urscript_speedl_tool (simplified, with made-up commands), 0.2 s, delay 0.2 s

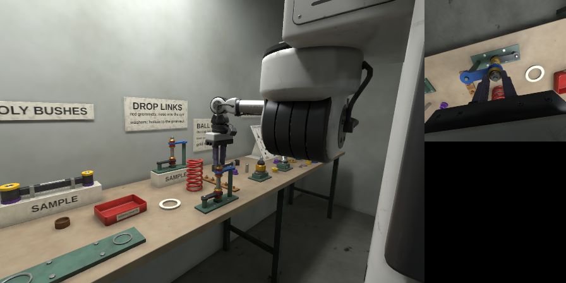R 32 204 773, 0 100 0, -73 0 -69, 26. Base. Camera 1119, 0 15 99, 100 -2 0

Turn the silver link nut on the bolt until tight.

speedl(in_tool([0.000, 0.000, 0.000, 0.00, 0.00, 0.00]), a=5)
rq_move(254)
set_base([0.000, 0.000, 0.00])
